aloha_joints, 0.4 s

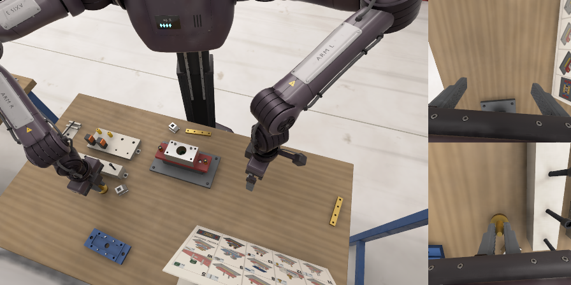R joints 86 56 -123 93 -53 -4 56, 438 -334 39, 0 0 -100, -94 34 0, 13. L joints 109 40 -127 107 -62 6 33, 458 201 172, 0 0 -100, 86 -51 0, 108. Torso joints 870. Base. Camera 745 81 857, -49 -1 -87, 3 100 -3
[1.898, 0.705, -2.220, 1.864, -1.088, 0.110, 0.576, 0.98, 1.497, 0.984, -2.153, 1.624, -0.932, -0.074, 0.976, 0.12, 0.870, 0.000, 0.000, 0.000]

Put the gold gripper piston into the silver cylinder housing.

[1.898, 0.706, -2.220, 1.865, -1.088, 0.109, 0.576, 0.98, 1.564, 1.019, -2.116, 1.734, -1.028, -0.090, 1.038, 0.00, 0.870, 0.000, 0.000, 0.000]
